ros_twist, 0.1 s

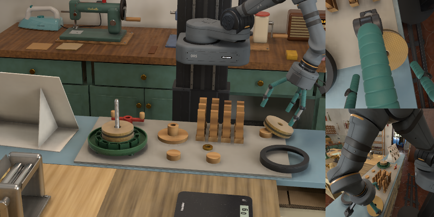R 377 310 88, -1 -39 -92, -87 -46 20, 128. Camera 2239 97 894, -91 -11 -40, -12 99 1

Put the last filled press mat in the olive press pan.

twist: {linear: {x: -0.032, y: 0.053, z: -0.103}, angular: {x: 0.00, y: 0.00, z: 0.00}}
gripper: {position: 0.128}
